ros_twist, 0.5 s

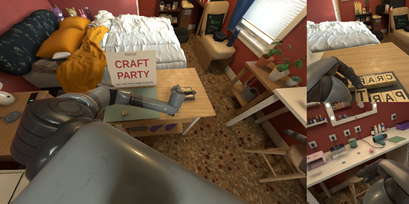R 420 -409 1080, 76 -4 -65, -10 -99 -6, 96, tips 17 -13 122, 29 106 123, 6 107 125, -18 107 121. L 600 61 852, 39 -33 -86, -72 -69 -6, 12, tips 16 -28 123, 25 -66 125, 6 -45 64, -14 -43 56. Base. Head 27 58. Camera 112 32 1448, 48 25 -84, 46 -89 0

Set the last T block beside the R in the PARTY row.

right_twist: {linear: {x: 0.000, y: 0.000, z: 0.000}, angular: {x: 0.00, y: 0.00, z: 0.00}}
right_gripper: {position: 0.096}
right_thumb: {thumb_x: 0.000, thumb_y: 0.000, thumb_z: 0.000}
right_index: {index_x: 0.000, index_y: 0.000, index_z: 0.000}
right_middle: {middle_x: 0.000, middle_y: 0.000, middle_z: 0.000}
right_ring: {ring_x: 0.000, ring_y: 0.000, ring_z: 0.000}
left_twist: {linear: {x: 0.003, y: -0.005, z: -0.021}, angular: {x: 0.00, y: 0.00, z: 0.02}}
left_gripper: {position: 0.000}
left_thumb: {thumb_x: 0.000, thumb_y: 0.000, thumb_z: 0.000}
left_index: {index_x: 0.000, index_y: 0.000, index_z: 0.000}
left_middle: {middle_x: 0.000, middle_y: 0.000, middle_z: 0.000}
left_ring: {ring_x: 0.000, ring_y: 0.000, ring_z: 0.000}
cmd_vel: {linear: {x: 0.000, y: 0.000}, angular: {z: 0.000}}
head: {pan: 0.00, tilt: 0.00}
